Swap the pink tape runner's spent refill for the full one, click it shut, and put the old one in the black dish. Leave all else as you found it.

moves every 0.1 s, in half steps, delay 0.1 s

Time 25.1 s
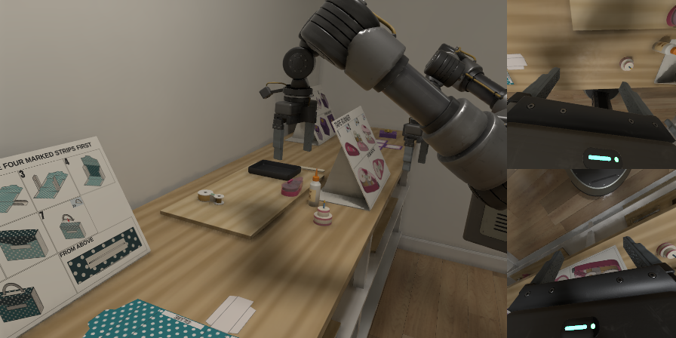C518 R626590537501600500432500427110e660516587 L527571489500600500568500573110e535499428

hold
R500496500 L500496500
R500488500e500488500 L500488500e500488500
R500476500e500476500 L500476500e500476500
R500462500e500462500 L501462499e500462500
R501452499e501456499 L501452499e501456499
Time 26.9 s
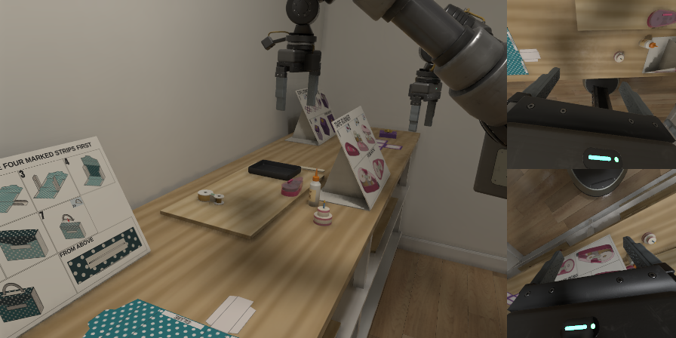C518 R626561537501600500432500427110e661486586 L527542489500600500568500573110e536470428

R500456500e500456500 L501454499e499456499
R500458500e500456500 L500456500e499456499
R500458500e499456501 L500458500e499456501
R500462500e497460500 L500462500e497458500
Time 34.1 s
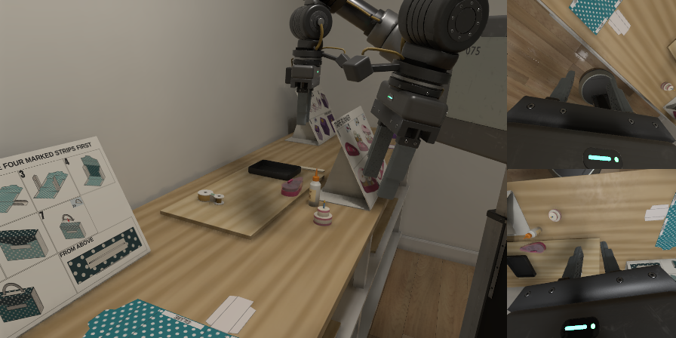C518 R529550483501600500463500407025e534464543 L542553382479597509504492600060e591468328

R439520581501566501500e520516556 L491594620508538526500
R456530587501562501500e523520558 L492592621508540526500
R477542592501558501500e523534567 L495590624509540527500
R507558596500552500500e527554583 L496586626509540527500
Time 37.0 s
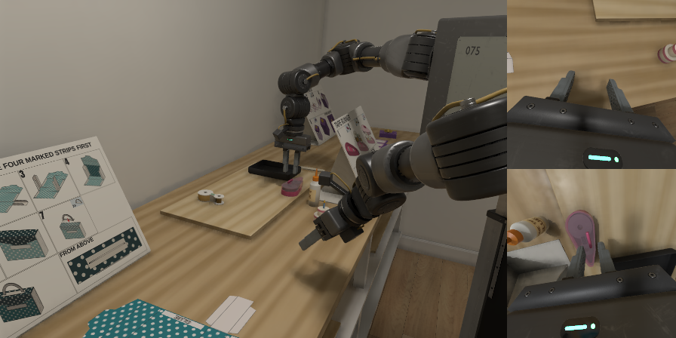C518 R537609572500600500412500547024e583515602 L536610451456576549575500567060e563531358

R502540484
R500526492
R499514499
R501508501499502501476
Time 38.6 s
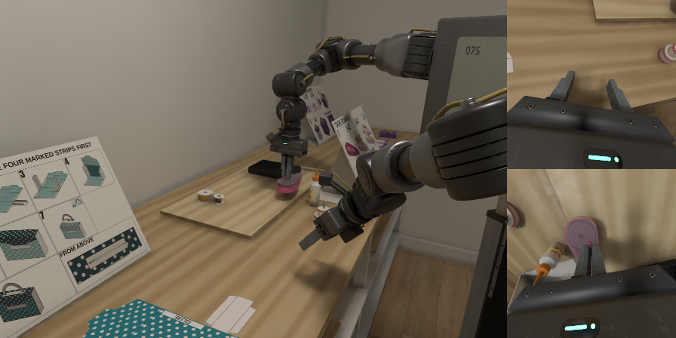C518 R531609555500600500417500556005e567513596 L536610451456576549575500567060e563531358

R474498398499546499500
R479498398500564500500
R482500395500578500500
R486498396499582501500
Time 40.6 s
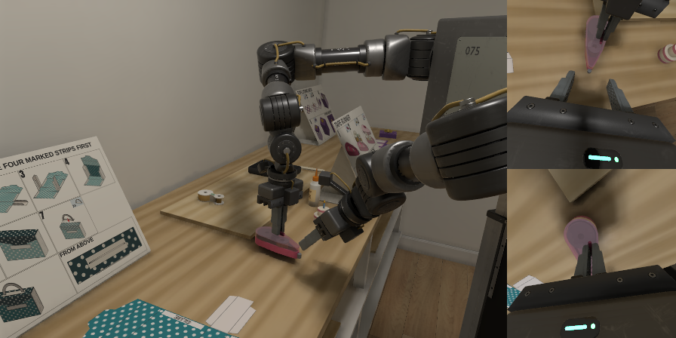C518 R520617474500600500575500567005e517519527 L536610451456576549575500567060e563531358

R500512497
R500506500
hold
hold
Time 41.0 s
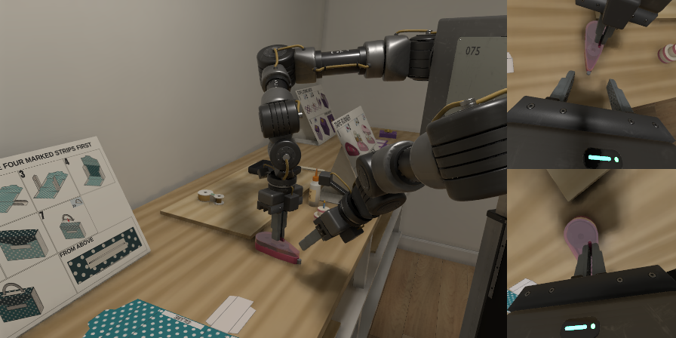C518 R520620474500600500574500567005e517522527 L536610451456576549575500567060e563531358

hold
L487518512
L475536526
L468546536
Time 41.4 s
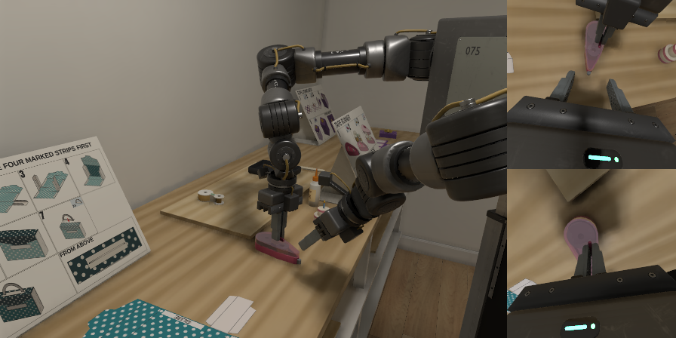C518 R520620474500600500574500567005e517522527 L535611452456576549575500567060e563532358

L468542536
L471534531
L477528528e498520535
L478522526e498514532
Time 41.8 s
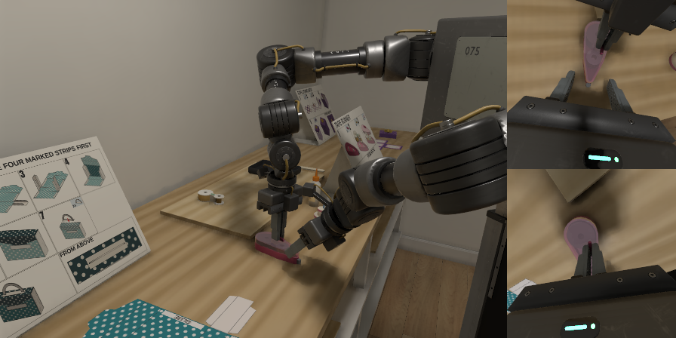C518 R520620474500600500574500567005e517522527 L529620459457576549575500566060e563539366

L481522524e498512532
L483518519
L484514515
L487512512
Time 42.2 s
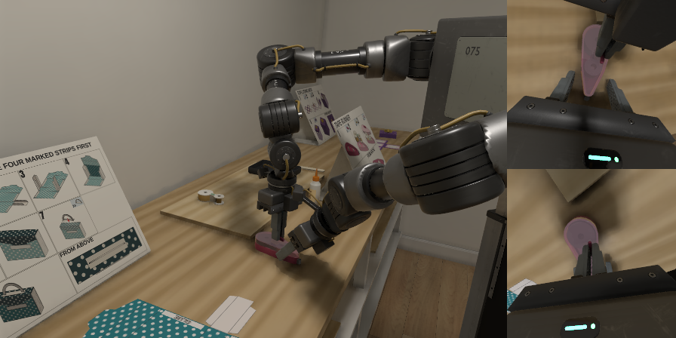C518 R520620474500600500574500567005e517522527 L525624463457576549575500567060e562542373

L491510511
L496506507
hold
L499500501
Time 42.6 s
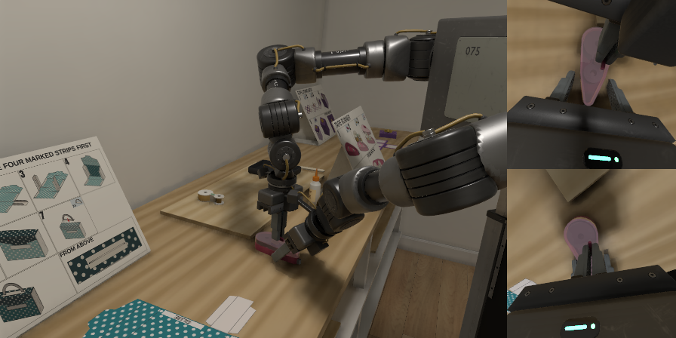C518 R520620474500600500574500567005e517522527 L523626465456576549575500567060e562543375

L500500500500500500460
L500500500500500500460
L500500500500500500460
L500500500500500500460
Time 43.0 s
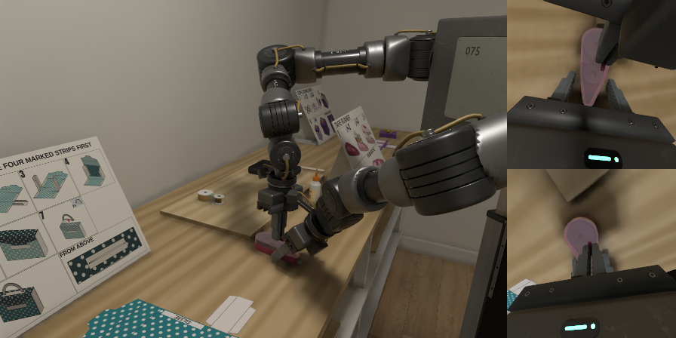C518 R520620474500600500574500567005e517522527 L523626466456576549575500567050e562543376

R500500500 L501500501500500500490
L503500500500500500490
L503500500500500500490
R500494500
R500490500 L500502500
R499486499 L500504500
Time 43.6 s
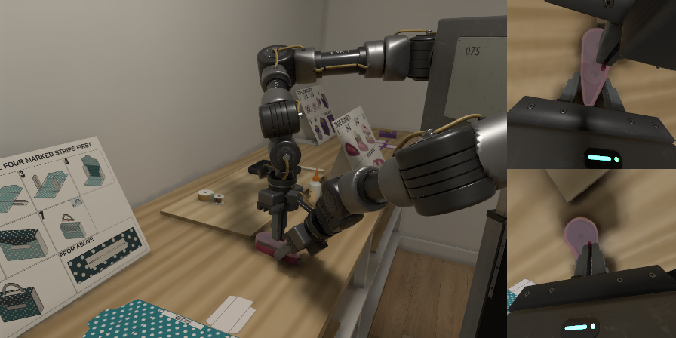C518 R520620474500600500574500567005e517522527 L523626466456576549574500567041e562543376

R500486497
R500484497 L503510497
R500482497
R500476497 L501510499
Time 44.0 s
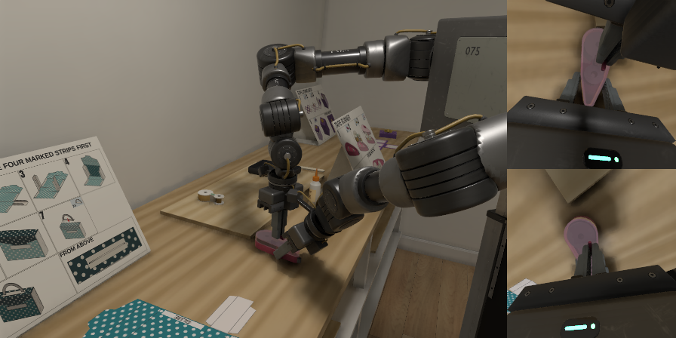C518 R520619474499600501574500567005e517521527 L523625466456575550575499567041e562544375

R501478501 L500498500
R501486501
L499498499
hold
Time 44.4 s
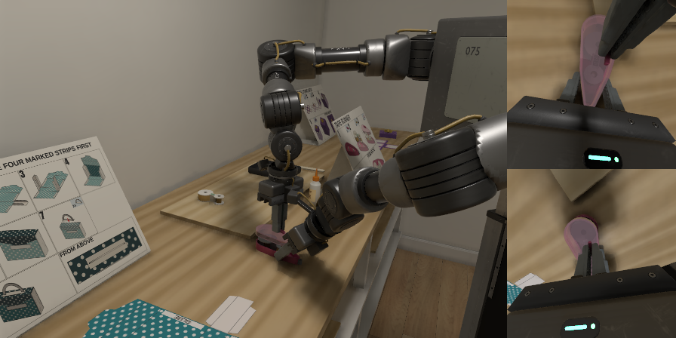C518 R520615474500600499574500567005e517518528 L523626466457576549575500567041e562544376

hold
L500498500501500501519
hold
hold
hold
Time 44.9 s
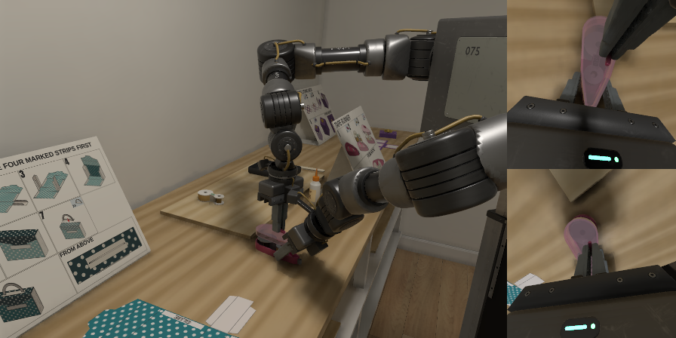C518 R520615474500600500574500567005e517518528 L523626466456575549575500567045e563544375

hold
hold
L510494490
L526482472
L539468451e500472445
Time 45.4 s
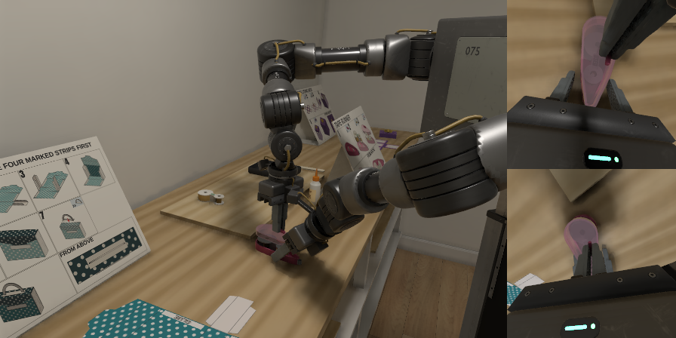C518 R520615474500600500574500567005e517518528 L523626465456575549575500567060e563544375

L547458433
R513498507 L528456423
R534500520 L490462418
R555502534 L453466417e510454435
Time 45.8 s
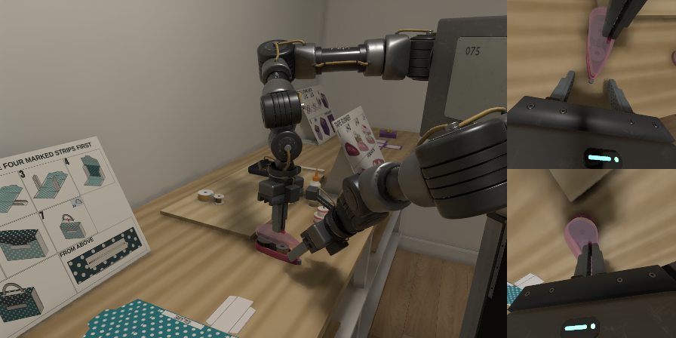C518 R521615474500600500574500567005e517518528 L531619453456575549574500567060e564538361

R570504544 L438472421
R569506542 L439476434
R557514536 L449482447
R536522523e505516511 L467488465
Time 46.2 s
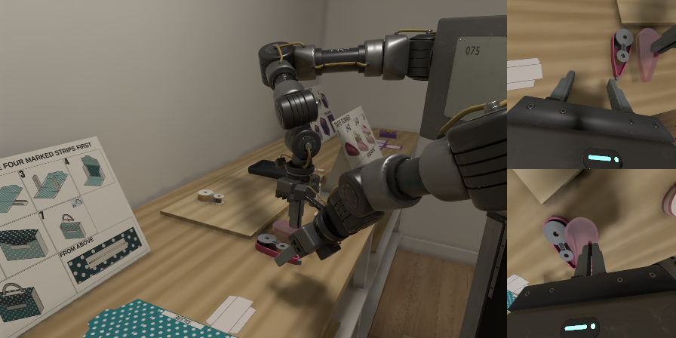C518 R533616482500600500574500567005e519520535 L521613438456575549575500567060e566530349

R520532512 L483494483
R506532503
R500526500
R499520501
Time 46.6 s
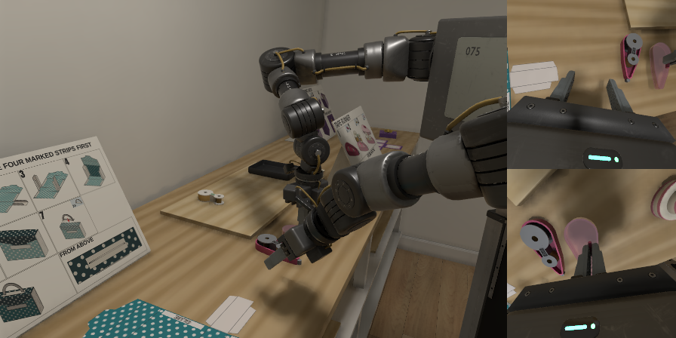C518 R537621485500600500574500567005e520524536 L517611433456575549575500567060e567528347

R500512500
R500506500
hold
hold
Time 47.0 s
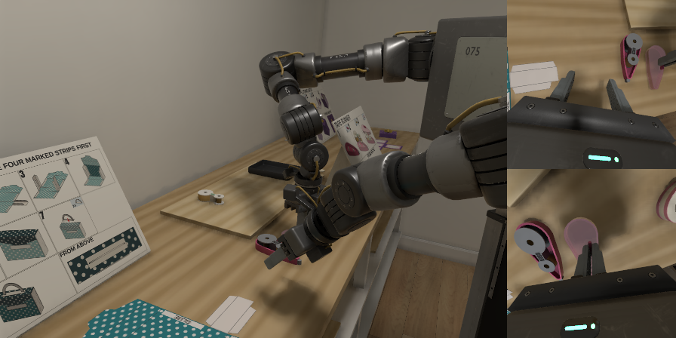C518 R537624485500600500574500567005e520526536 L517611433456575549575500567060e567528347

hold
R501500499500502500517
hold
hold
hold
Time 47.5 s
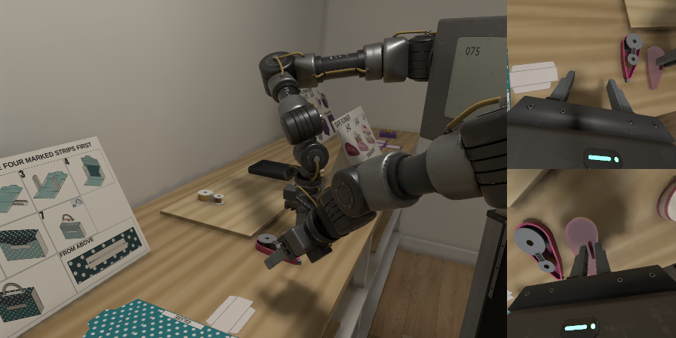C518 R537624485500600500575500566021e520526536 L517611433456575549575500567060e567528347

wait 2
R500486500
R500462500
R485454495500500500540
R455470485500500500540
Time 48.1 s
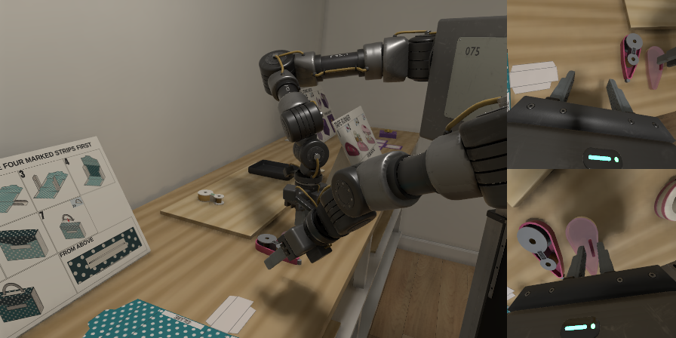C518 R537621485500600500575500566022e520524537 L517611433456575549575500567060e567528347

R426490475500500500540
R404500467500500500531e491482473 L499500499
R404500467e491484470
R418498473
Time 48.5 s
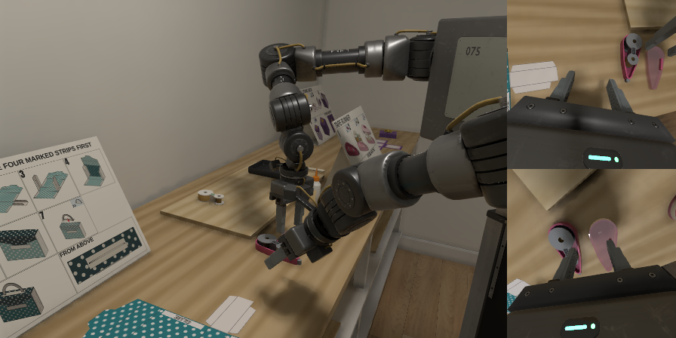C518 R525617481500600500575500566061e519520534 L517611433456575549575500567060e567528347

R448498481
R476502492
hold
R501504501
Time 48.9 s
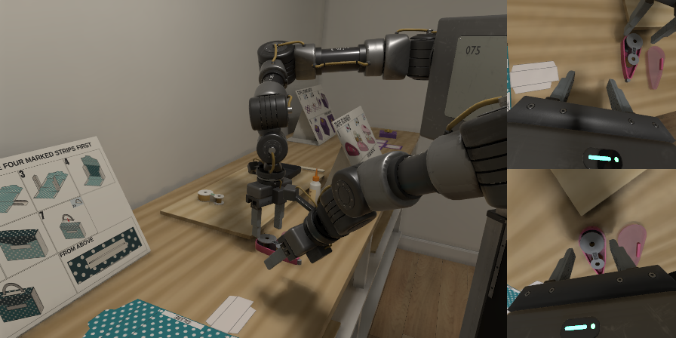C518 R513617476500600500575500566064e518519530 L517611433456575549575500567060e567528347

hold
hold
hold
R501510501500498500500
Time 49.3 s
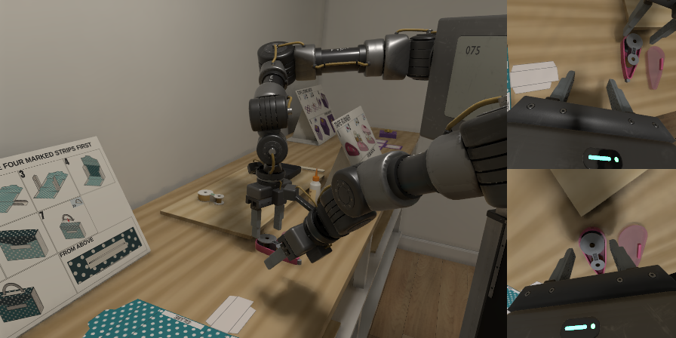C518 R513618476500600500575500566064e518519530 L517611433456575549575500567060e567528347

R504522501
R504526501500498500500
R503522500500498500500
R501514501
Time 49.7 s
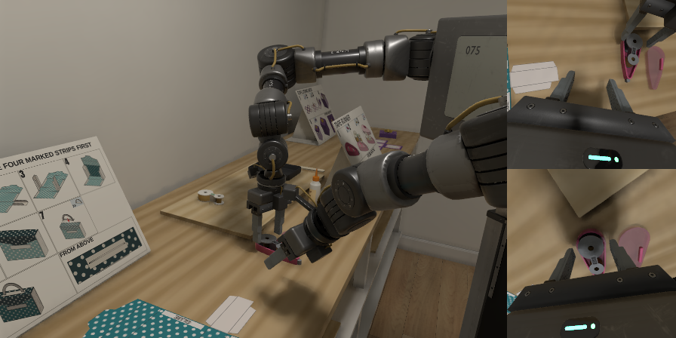C518 R514622477500600500574500567064e518522529 L517611433456575549575500567060e567528347

R503508500
hold
hold
R500500500500500500460
R500500500500500500460
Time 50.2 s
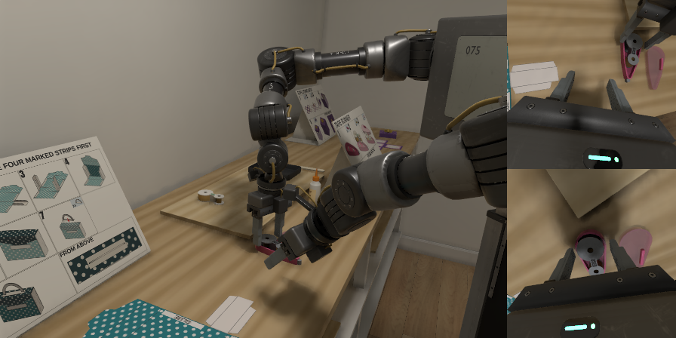C518 R514623477500600500574500567064e518523529 L517611433456575549575500567060e567528347

R500500500500500500460
R501500501500500500460
R501500501500500500460
R500500500500500500490
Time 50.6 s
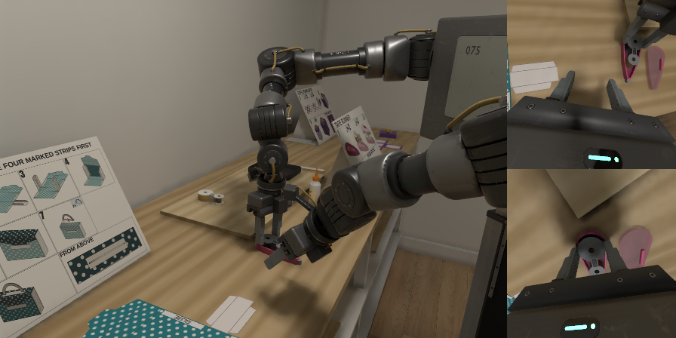C518 R514623477500600500574500568047e518523529 L517611433456575549575500567060e567528347

R500498500500500500490
R500484500500500500490
R500470500
R500470500
R500482500
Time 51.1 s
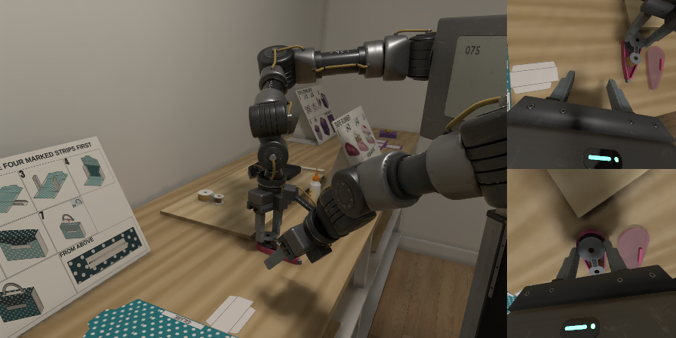C518 R514621477500600500574500567047e518521530 L517611433456575549575500567060e567528347

hold
hold
hold
R501474499
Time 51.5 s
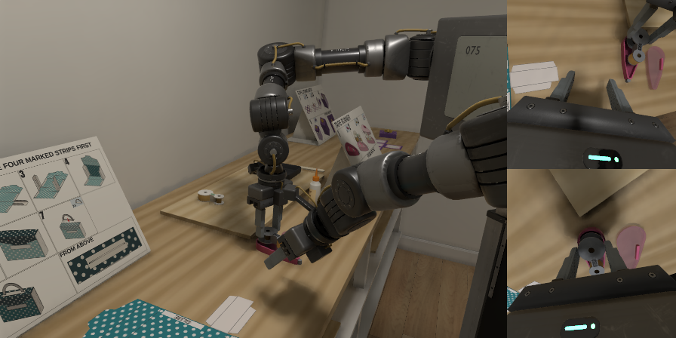C518 R514618477500600500574500567047e518520530 L517611433456575549575500567060e567528347

R501452504
R502456528500498500500
R507484560e513480554
R510498594500496500500
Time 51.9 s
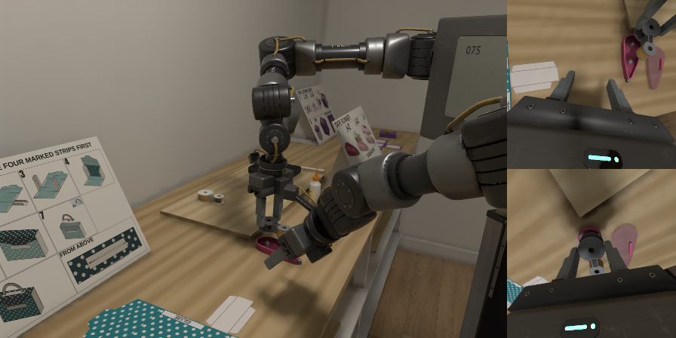C518 R514612480500600500573500568047e518516533 L517611433456575549575500567060e567528347

R511500618
R510500632500496500500
R513500632501496499500
R513500635501496499500
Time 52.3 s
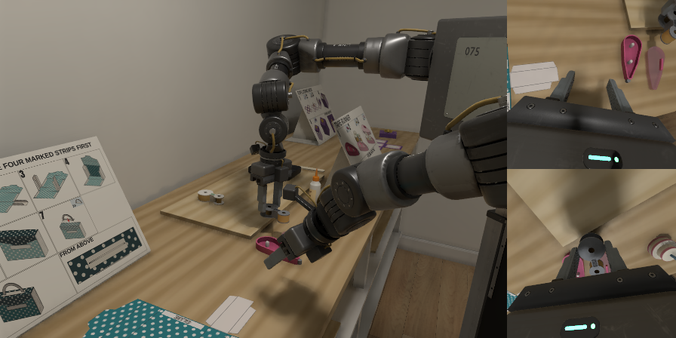C518 R516612503500600499572500570047e525514553 L517611433456575549575500567060e567528347

R513498632501496501500e574490603
R513500632501496501500
R513500632500494500500
R512500633501496499500
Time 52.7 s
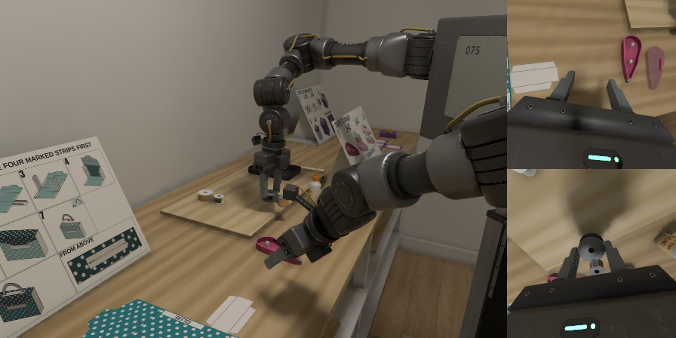C518 R518612529500600500569500572047e540513575 L517611433456575549575500567060e567528347

R512500633501496499500
R512500633503496500500
R513500635501496501500
R512500633501496501500
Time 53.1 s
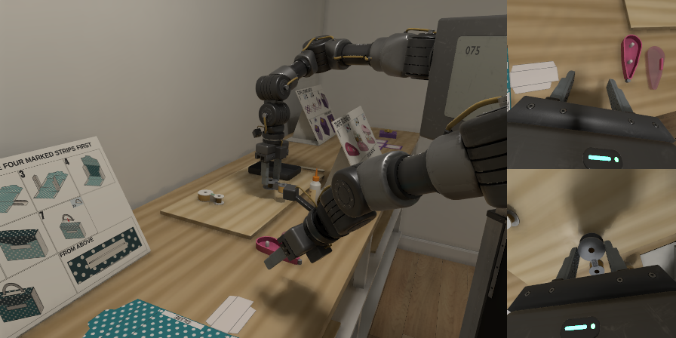C518 R520612556500600500567500574047e557513590 L517611433456575549575500567060e567528347

R513500632500496500500
R513500635501494499500
R513500635
R513500632501496501500
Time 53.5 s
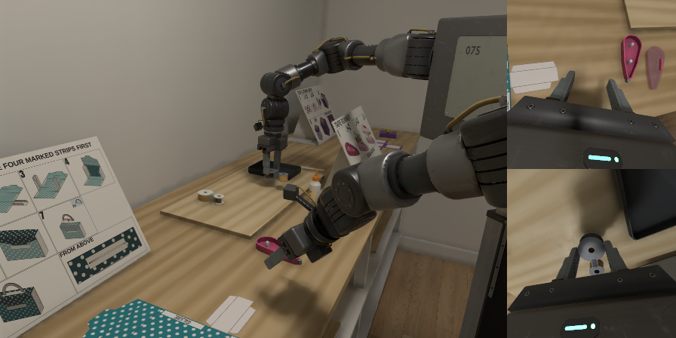C518 R522612579500600499565500576047e572513598 L517611433456575549575500567060e567528347

R512498630501496501500
R510498623503494500500
R509500611
R507500585501496499500
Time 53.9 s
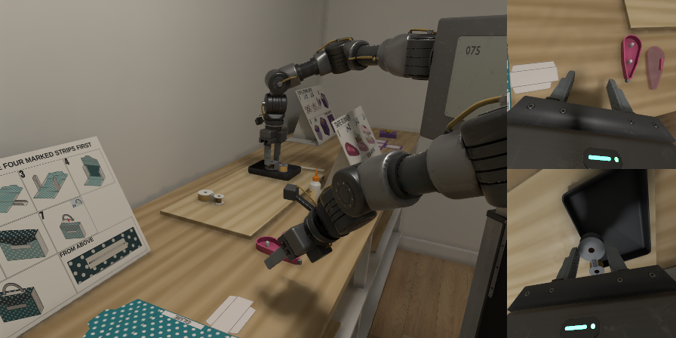C518 R524612608500600500562500578047e577513600 L517611433456575549575500567060e567528347

R505500559500498500500
R501502530
R503504511
hold
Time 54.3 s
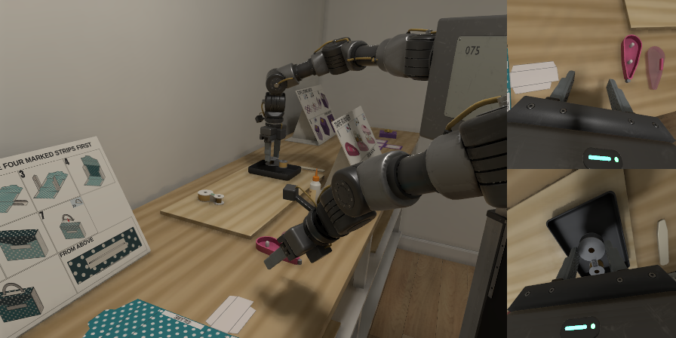C518 R525612619500600500561500579047e576514600 L517611433456575549575500567060e567528347

R501502499
hold
hold
hold
R497500506
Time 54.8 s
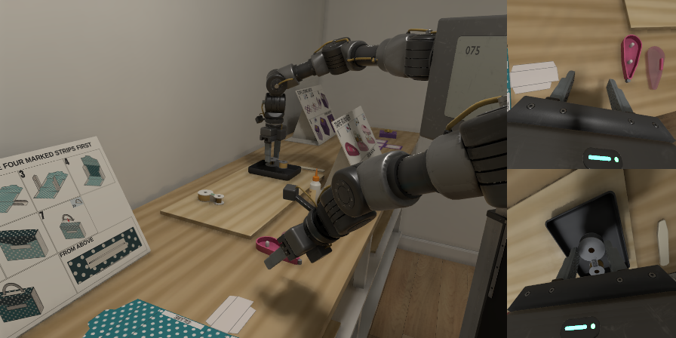C518 R525613619500600500561500579047e576514600 L517611433456575549575500567060e567528347

R496504513
R496516513
R497528506
R500530500
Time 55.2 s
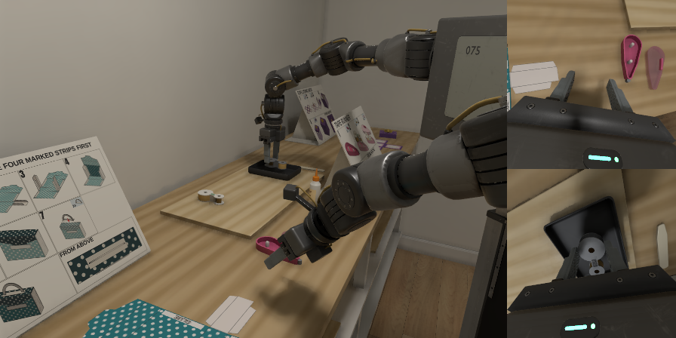C518 R524615621500600500561500579047e574514599 L517611433456575549575500567060e567528347

R501524499
R501516499
R500510500500500500514
R500504500500500500510
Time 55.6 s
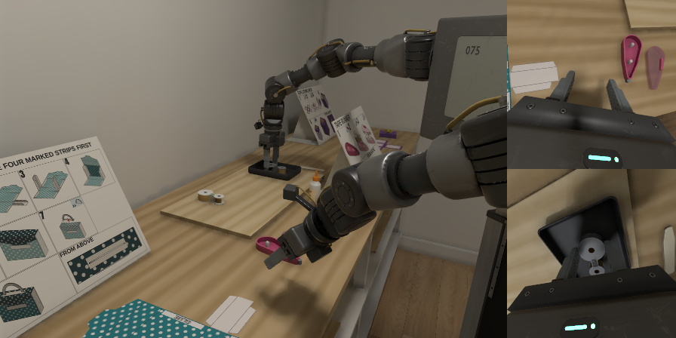C518 R524619620500600500561500579047e571516598 L517611433456575549575500567060e567528347

hold
hold
R500496500
R501474499
